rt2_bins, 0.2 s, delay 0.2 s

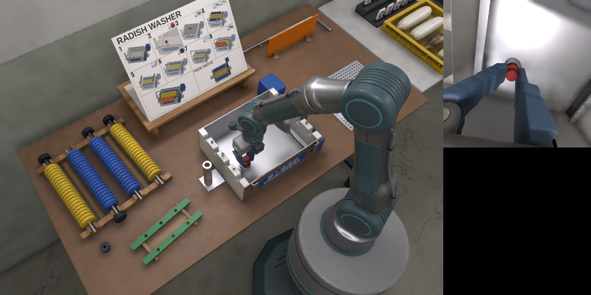R 379 167 63, 5 -2 -100, 16 -99 2, 20. Base. Camera -147 533 1172, 46 -23 -86, -45 -89 0

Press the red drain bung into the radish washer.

0 128 128 124 128 127 128 254 128 128 128
